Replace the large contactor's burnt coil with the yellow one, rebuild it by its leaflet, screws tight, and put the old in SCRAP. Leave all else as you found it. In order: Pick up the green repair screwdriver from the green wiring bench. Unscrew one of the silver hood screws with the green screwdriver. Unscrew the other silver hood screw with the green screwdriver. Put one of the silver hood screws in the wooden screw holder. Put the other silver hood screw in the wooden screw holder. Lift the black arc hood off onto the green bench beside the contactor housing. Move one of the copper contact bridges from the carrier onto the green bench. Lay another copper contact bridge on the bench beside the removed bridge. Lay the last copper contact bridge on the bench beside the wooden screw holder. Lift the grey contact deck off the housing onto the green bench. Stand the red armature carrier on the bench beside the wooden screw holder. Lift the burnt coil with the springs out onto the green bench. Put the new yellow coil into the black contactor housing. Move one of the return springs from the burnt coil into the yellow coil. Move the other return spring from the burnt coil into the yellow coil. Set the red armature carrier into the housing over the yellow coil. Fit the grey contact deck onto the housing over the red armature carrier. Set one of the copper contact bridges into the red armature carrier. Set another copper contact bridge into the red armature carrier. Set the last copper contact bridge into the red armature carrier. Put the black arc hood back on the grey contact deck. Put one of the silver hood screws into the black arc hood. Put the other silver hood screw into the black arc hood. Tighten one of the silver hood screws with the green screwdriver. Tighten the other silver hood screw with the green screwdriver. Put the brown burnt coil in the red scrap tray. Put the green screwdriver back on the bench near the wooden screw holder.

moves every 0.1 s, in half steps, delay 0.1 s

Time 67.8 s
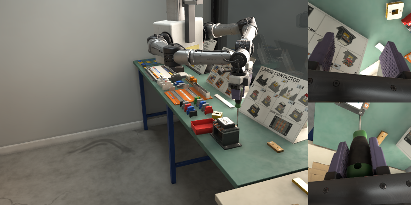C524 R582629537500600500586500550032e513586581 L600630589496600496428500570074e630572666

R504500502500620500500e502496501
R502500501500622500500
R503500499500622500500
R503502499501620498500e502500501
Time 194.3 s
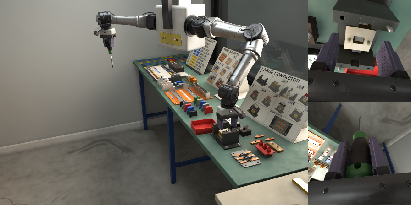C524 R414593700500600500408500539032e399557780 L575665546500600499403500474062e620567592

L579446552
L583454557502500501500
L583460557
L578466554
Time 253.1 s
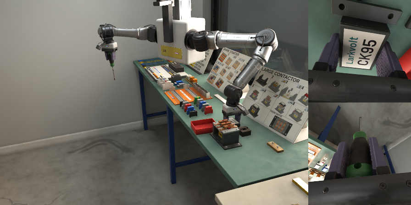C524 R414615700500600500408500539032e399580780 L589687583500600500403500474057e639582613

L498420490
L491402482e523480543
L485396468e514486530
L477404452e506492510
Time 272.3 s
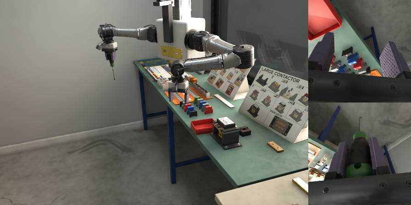C524 R414615700500600500408500539032e399580780 L510647587499600498417500556075e594593577

L403482549500546500500
L404480547499546502500
L405480548499546502500
L404482550500546500500e391500489
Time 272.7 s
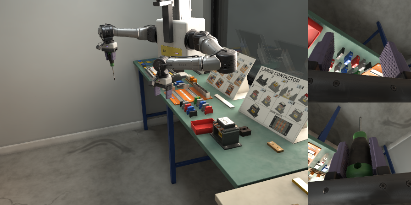C524 R414615700500600500408500539032e399580780 L489643598498600498442500581075e571596572

L403482549502546501500e390492495
L403482549501546503500
L405482548499546502500
L404480550499546502500
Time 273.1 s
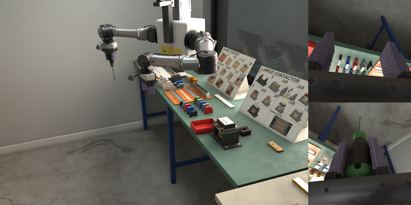C524 R414615700500600500408500539032e399580780 L471640607497600499469500595075e547594573

L403484549499546502500
L403484549499546502500
L405482548499546502500
L404482550501546503500e402486542
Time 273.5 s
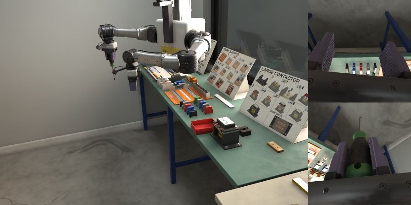C524 R414615700500600500408500539032e399580780 L450636618496600500503500600075e524594580

L403482549501546503500
L403484549499546502500
L405484548500546500500
L405484548502546501500
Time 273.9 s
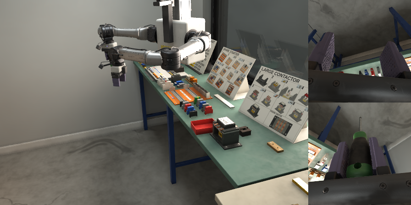C524 R414615700500600500408500539032e399580780 L430633629497600502537500593075e504591592

L409484545501542503500
L421486540501538503500
L437490530499530502500
L456494520499520502500e466490539
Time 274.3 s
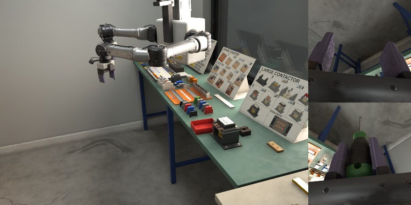C524 R414615700500600500408500539032e399580780 L412629639497600503563500577075e490589606

L474496511499512502500e482490522
hold
hold
hold
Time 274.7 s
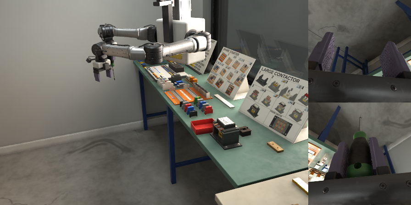C524 R414615700500600500408500539032e399580780 L410629640496600503566500575075e487588609

hold
hold
B500500504
B500500510
B500500517
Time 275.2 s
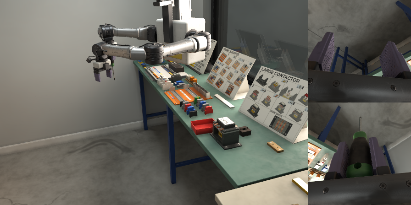C524 R415615698500600500407500537032e398580778 L411629638496600503565500576075e489588608

B500500523
L500500500 B500500530
B501500537
B501500544
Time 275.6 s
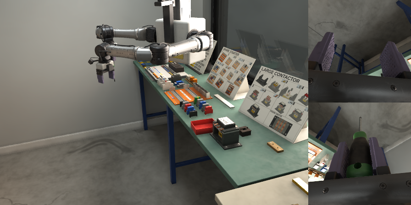C524 R417615686500600500404500528032e393580766 L419629626496600503557500582075e498588605

B500499550
B500499555
B501500559
B501500564
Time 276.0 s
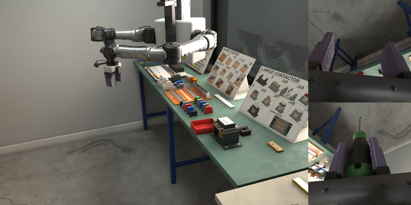C524 R422615670500600500401500513032e387580742 L434629611495600502544500590075e517588600

B500500570
B500500573
B501499576
B501499579
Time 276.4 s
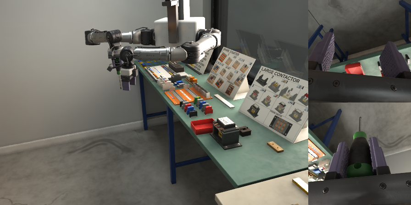C524 R435615647500600500400500492032e385580710 L459629591495600501524500597075e542588600

B501499582
B500499584
B500499585
B501500585
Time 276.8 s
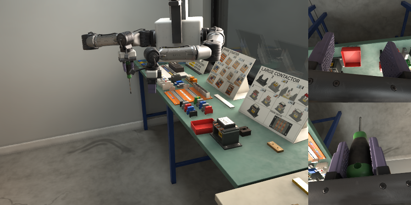C524 R459615622500600500407500464032e391580673 L497629576495600500496500600075e571588606

B501499585
B500499584
B500499583
B500499581
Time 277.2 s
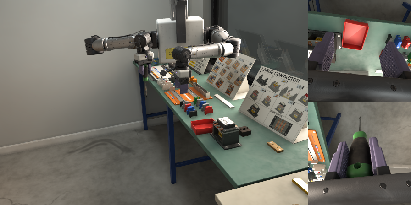C524 R484615607500600500419500442032e406580639 L533629571495600498471500596075e598588619

B500499579
B500499576
B500499573
B500499569
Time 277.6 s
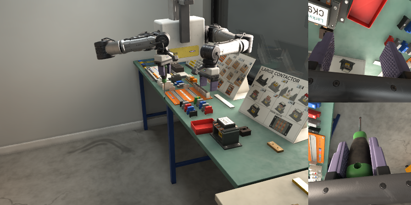C524 R507615599500600500432500427032e427580612 L562629574495600497452500588075e618588636

B500500565
B500500559
B500500554
B500499549
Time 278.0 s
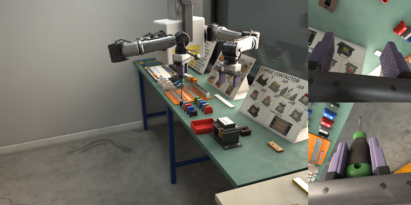C524 R529615597500600500446500416032e448580595 L588629582496600497437500578075e632588654

B500499543
B500500536
B500500530
B500500523
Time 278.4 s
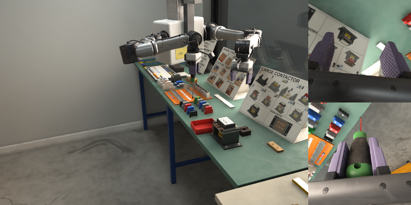C524 R543615597500600500456500410032e462580586 L603629589496600496429500570075e638588665

B500500516
B500500509
hold
hold
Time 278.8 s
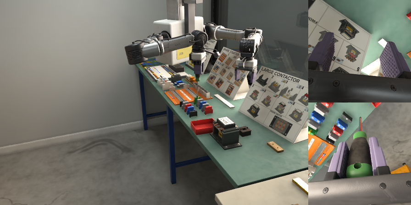C524 R547615598500600500459500409032e467580584 L607629592497600496426500568075e640588669

hold
hold
hold
R510500485500506500500 L486500493500504500500
R523500465500512500500 L474500484500506500500
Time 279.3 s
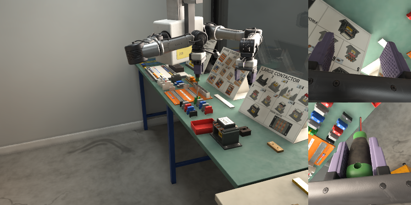C524 R547615597500600500459500409032e467580583 L606629591497600496427500568075e639588668

R534500443500520500500 L472500481500506500500
R544502428500526500500 L478502486500504500500
R551504418500530500500 L488502494
R556504414498532499500e551498493 L495500497500502500500
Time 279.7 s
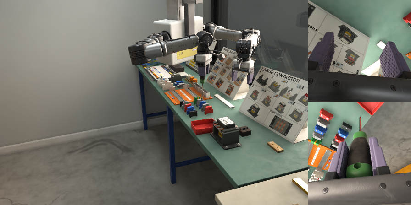C524 R554616584500600500445500417032e475581582 L601629588496600496429500571075e634588665

R557504412498534499500e555494495
R556504410498534499500e561498495
R556506410498532499500e569498497
R558506410498532499500
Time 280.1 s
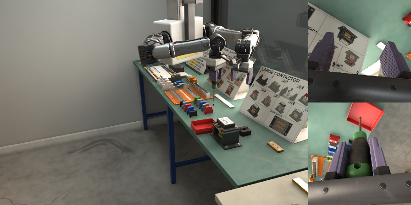C524 R566617565500600501426500433032e488580580 L600629588496600496430500571075e634588665

R558508410498534499500
R556512414498532499500
R550516420498530499500
R543518430498526499500
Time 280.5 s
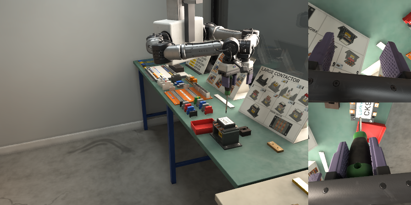C524 R577619546500600501412500452032e506582582 L600629588497600496430500571075e634588665

R533518449498518499500
R520520470500512500500
R509514487
R503504495
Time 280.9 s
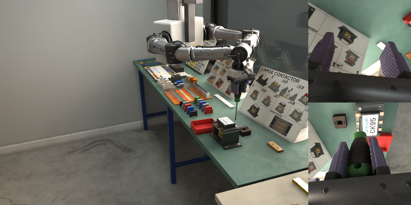C524 R583624536500600501407500464032e517584584 L600629588497600496430500571075e634588665

hold
hold
hold
hold
hold
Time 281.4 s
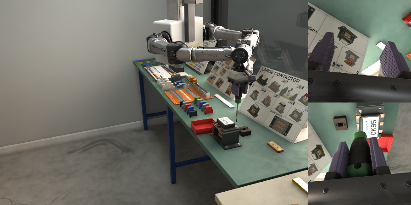C524 R583624536500600501407500464032e517584584 L600629588496600496430500571075e634588665

R503498499
hold
hold
hold
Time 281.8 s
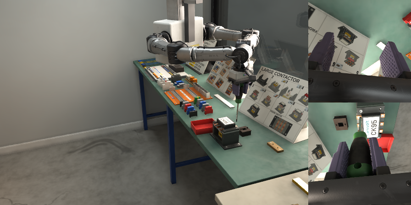C524 R583624536500600501407500464032e518583584 L600629588496600496430500571075e634588665

R499508497
R501516494497500501500
R502520496
R501516498
R499510497
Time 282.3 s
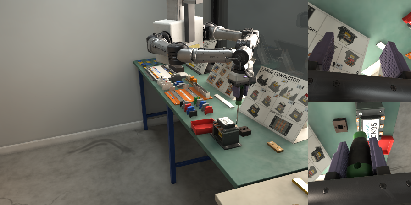C524 R584627535500600499407500464032e518585584 L600629588496600496430500571075e634588665

hold
hold
hold
R500504500
R500508500e500496500
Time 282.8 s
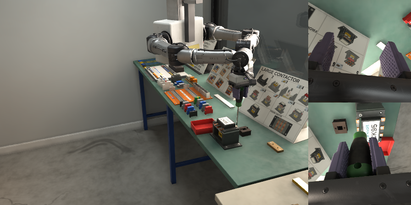C524 R584628535500600499407500464032e518586584 L600629588496600496430500571075e634588665

R500514500
R501512498501508498500
R496510498501550498500
R494510499500594500500
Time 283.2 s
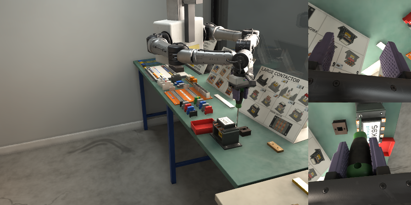C524 R583629535500600500405500470032e518586584 L600629588496600496430500571075e634589665

R493510501500616500500
R493510501498622499500e489504494
R494510503498622499500e484496496
R494510503498622499500
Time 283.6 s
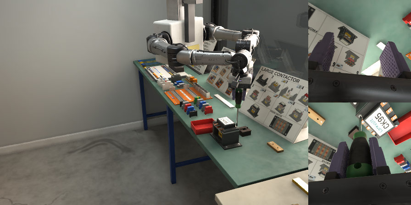C524 R582629535499600501414499552032e517585584 L600629588496600496430500571075e634589665

R495510506498622499500
R496510507498622499500
R496510507498622499500
R498510508498622499500e487504495
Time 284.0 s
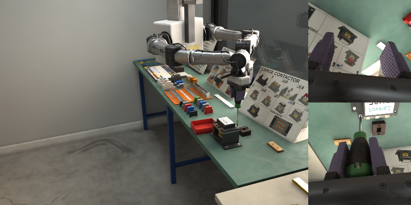C524 R581629536499600501487499599032e514586583 L600629588496600496430500571075e634589665

R501510507498622499500e490500497
R503510508498622499500e492498498
R503510506497622501500
R504510505497622501500
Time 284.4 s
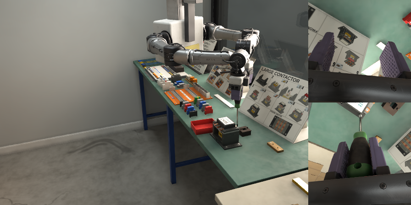C524 R581629538500600501569499572032e513585583 L600629588496600496430500571075e634589665

R507510504497622501500
R505510503497622501500e504502500
R506510501498622499500e504500500
R507510499498622499500e505498503
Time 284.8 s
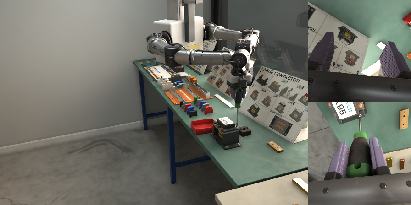C524 R583629538500600501598500480032e514585583 L600629588496600496430500571075e634588665

R507510499499622502500
R505510498499622502500
R505510496498622499500
R503510495500614500500
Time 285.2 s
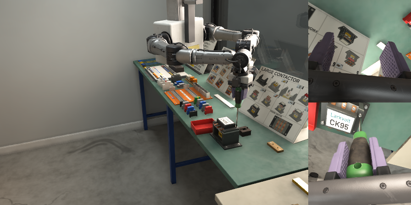C524 R584630538500600500555500416032e517586584 L601629588497600496430500571075e634589665

R502510496500572500500
R500510500500528500500
hold
hold
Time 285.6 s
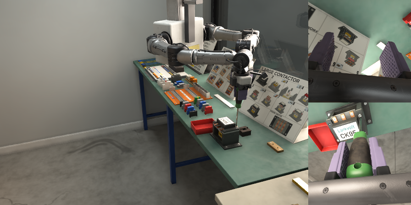C524 R584630537500600500514500401032e518586584 L600629588496600496430500571075e634589665

R501502503
R501496503
R503490504
R504488500500492500500e503484504
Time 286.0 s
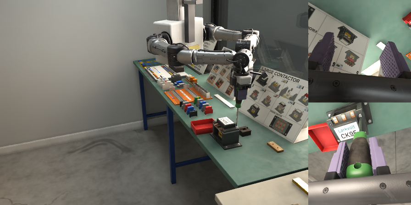C524 R584629537500600500514500401032e518586584 L600629588496600497430500571075e634589665

R504492502500460500500
R497496505500426500500
R494502508500408500500
R492500507500404500500
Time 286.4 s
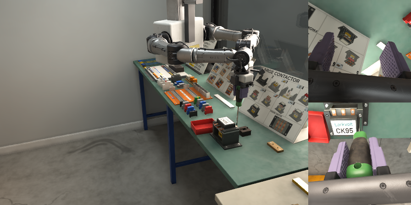C524 R584628538500600500557500418032e516585584 L600629588496600496430500571075e634589665

R493498505500404500500
R492498503500404500500e486494497
R490500502502404501500
R489500499502404501500
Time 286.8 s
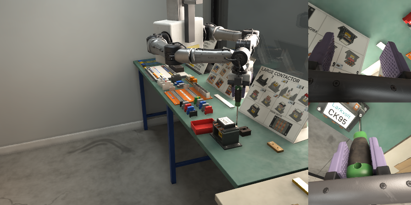C524 R583628539500600500597500476032e514584583 L600629588496600497430500571075e634589665

R490500497500404500500
R492500498500410500500
R496500500500444500500
R498500499500480500500
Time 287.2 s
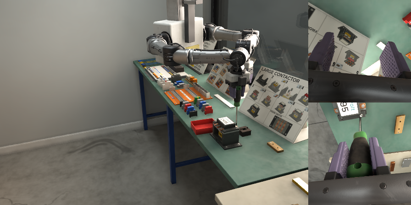C524 R581628539500600500594500534032e512585583 L600629588496600496430500571075e634589665

hold
R500500500500500500500
R500500500500492500500
R499500497500456500500
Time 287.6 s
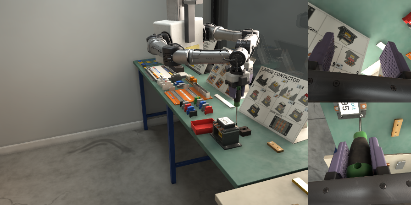C524 R581628539500600500592500538032e512586583 L600629588496600496430500571075e634589665

R496500495500418500500
R495500493500400500500
R494500490500396500500e503496499
R497500489500394500500e501492503
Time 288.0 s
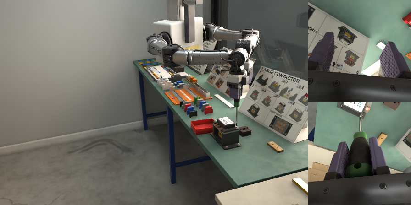C524 R580628537500600500539500592032e512586583 L600629588496600496430500571075e634589665

R498498490500394500500
R501498489500394500500
R505498491500394500500
R505500491498394499500
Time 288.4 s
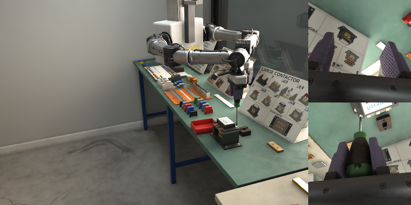C524 R580628535500600500471500596032e514586583 L600629588496600496430500571075e634589665

R506500492498396499500e512496502
R508500493500396500500e518496505
R510498494500394500500e521496504
R509500496500394500500e512500506
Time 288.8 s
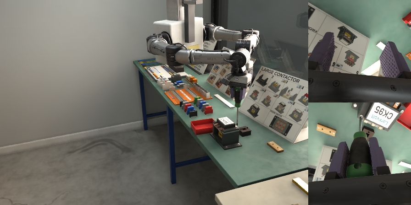C524 R582628534500600500408500539032e517586584 L600629588496600496430500571075e634589665

R510500498500394500500e515500506
R510500503500394500500e514502503
R510498503498402499500e509496500
R506502501500438500500
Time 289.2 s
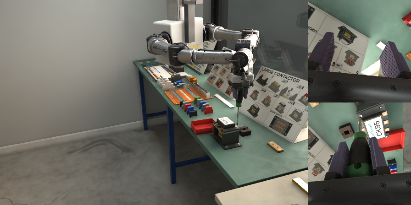C524 R584628534500600500405500468032e519586585 L600629588496600496430500571075e634589665

R502498501500478500500
hold
hold
R500500500500500500500
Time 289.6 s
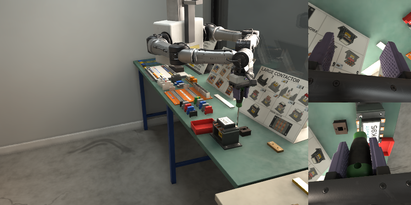C524 R584628534500600500407500464032e520585585 L600629588496600496430500571075e634589665

hold
hold
R498500499
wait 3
R500504500
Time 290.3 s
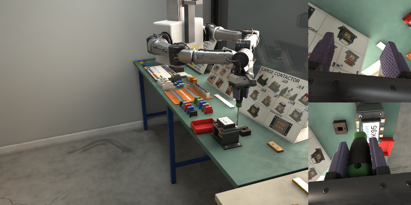C524 R584628534500600500407500464032e520586585 L600629588496600496430500571075e634589665

R499508502
R499508502
R497508501
R498508499
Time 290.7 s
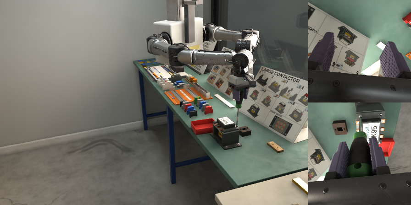C524 R583630534500600500407500464032e519586584 L600629588496600496430500571075e634589665

R498506499500506500500
R496504498500546500500
R492504498500588500500
R491504500500608500500
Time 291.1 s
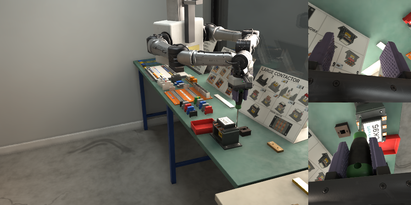C524 R582630534500600500400500496032e518587584 L600629588496600496430500571075e634589665

R490504502499612502500e488498496
R491504504499614502500e487496495
R491504504500614500500e485498494
R492504507498614499500
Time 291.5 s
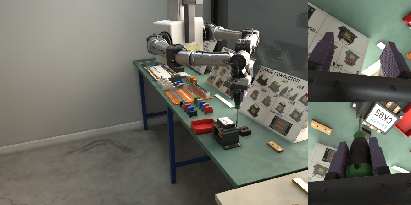C524 R580630535500600501438499578032e515587583 L600629588496600496430500571075e634589665

R494504508497606501500
R497504505499566502500
R500504500500524500500
hold
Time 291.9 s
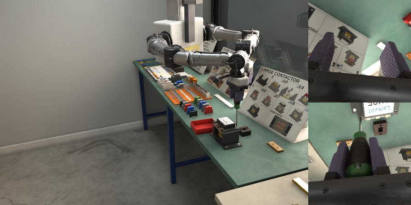C524 R580630536500600501473499596032e513587583 L600629588496600496430500571075e634589665

hold
R500504504497546501500
R501504507497592501500e492498498 Le501500498
R503504508498608499500
